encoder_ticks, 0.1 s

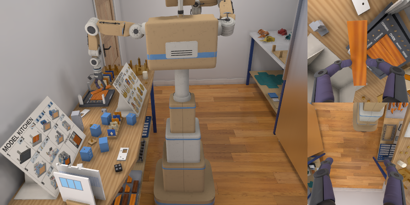R joints 116 10 -101 89 -84 25 79, 392 -120 398, 0 0 -100, 0 100 0, 126, tips 0 -74 146, 0 74 147. L joints -12 104 -60 97 -17 7 -36, 109 623 133, 0 0 -100, 65 76 0, 31, tips 0 24 130, 0 -23 131. Torso joints 752. Base. Camera -1582 21 959, 87 10 -49, 8 -99 -7
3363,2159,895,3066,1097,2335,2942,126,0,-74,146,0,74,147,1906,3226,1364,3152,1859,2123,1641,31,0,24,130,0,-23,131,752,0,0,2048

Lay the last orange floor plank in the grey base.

3363,2161,896,3069,1097,2334,2944,126,0,-74,146,0,74,147,1972,3061,1569,2975,1578,2104,1734,16,0,16,126,0,-10,125,752,0,0,2048
